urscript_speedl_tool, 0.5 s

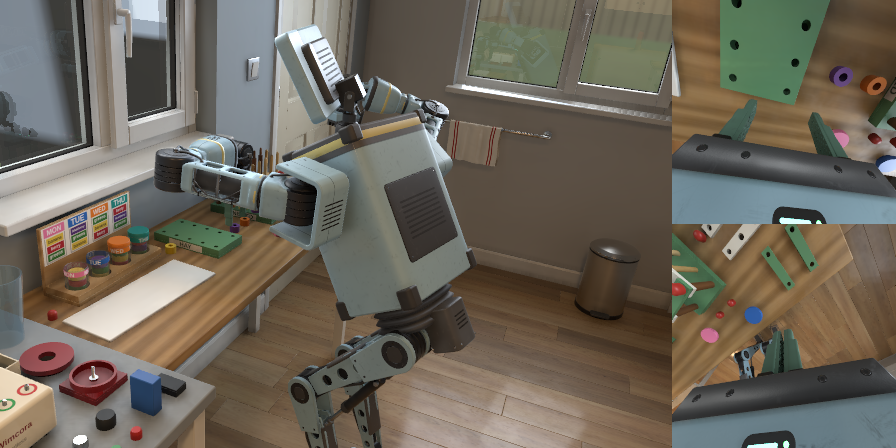R 69 577 2079, 0 100 0, 74 0 67, 3. L -245 737 1730, 0 100 0, 37 0 93, 73. Base. Camera 832, 3 39 92, 100 -9 0

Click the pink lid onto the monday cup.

speedl(in_tool([0.000, 0.000, 0.000, 0.00, 0.00, 0.00]), a=5) # right
rq_move(240) # right
speedl(in_tool([-0.116, 0.189, 0.038, 0.00, -0.01, 0.00]), a=5) # left
rq_move(86) # left
set_base([0.000, 0.000, 0.000])
